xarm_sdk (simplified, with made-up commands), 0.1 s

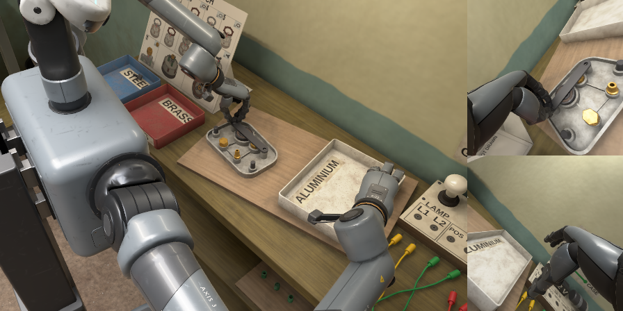R 540 -288 195, 49 19 -85, 73 45 52, 96, tips 17 -13 122, 29 106 123, 6 107 125, -18 107 121. L 509 196 71, 0 1 -100, -97 23 1, 9, tips 16 -32 123, 25 -58 125, 6 -56 125, -13 -41 58. Camera -60 -655 969, 39 58 -72, 84 -54 2
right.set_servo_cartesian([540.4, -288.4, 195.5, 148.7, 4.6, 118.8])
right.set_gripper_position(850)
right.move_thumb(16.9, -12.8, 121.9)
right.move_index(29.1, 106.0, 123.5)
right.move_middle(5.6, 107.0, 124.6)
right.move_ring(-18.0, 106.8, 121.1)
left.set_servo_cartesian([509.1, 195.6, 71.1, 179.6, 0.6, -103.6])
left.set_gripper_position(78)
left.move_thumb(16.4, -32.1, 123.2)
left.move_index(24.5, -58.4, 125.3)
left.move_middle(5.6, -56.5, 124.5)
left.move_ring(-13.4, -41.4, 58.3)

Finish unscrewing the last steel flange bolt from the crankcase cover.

right.set_servo_cartesian([540.1, -288.2, 195.7, 148.7, 4.6, 118.8])
right.move_thumb(16.8, -12.7, 121.9)
right.move_index(29.1, 105.9, 123.5)
left.set_servo_cartesian([509.8, 196.3, 71.0, 179.6, 0.6, -93.1])
left.set_gripper_position(0)
left.move_thumb(17.9, -42.1, 120.3)
left.move_index(23.6, -50.5, 122.7)
left.move_middle(5.6, -51.8, 121.7)
left.move_ring(-13.4, -42.4, 56.2)
